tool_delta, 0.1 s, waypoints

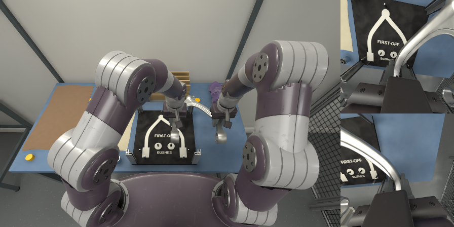R 217 639 376, -1 100 -2, 100 1 8, 20. L 19 638 381, 0 100 1, 100 0 -3, 20. Base. Head 0 56. Camera 835, 0 83 56, 100 0 0

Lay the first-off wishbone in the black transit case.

R510427499499502501480 L497423498501499502490 B501499500 E504501
